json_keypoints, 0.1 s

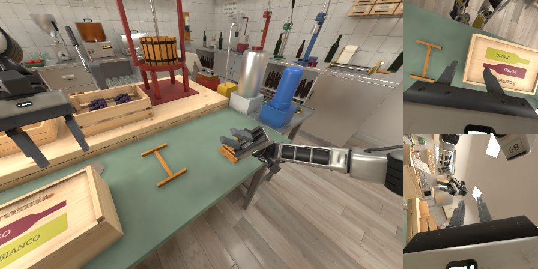R 400 -69 225, -31 77 55, -11 -61 79, 28. L 323 302 239, -28 -24 -93, -65 76 1, 60. Base. Camera 126 1 453, 78 1 -63, 1 -100 0
{"right": {"points": [437.8, -161.6, 158.6, 403.1, -54.3, 206.0, 397.8, -83.5, 243.9]}, "left": {"points": [356.9, 329.9, 350.2, 296.7, 331.9, 238.9, 349.2, 271.1, 238.4]}, "base": [0.0, 0.0, 0.000]}

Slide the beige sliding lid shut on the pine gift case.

{"done": true}
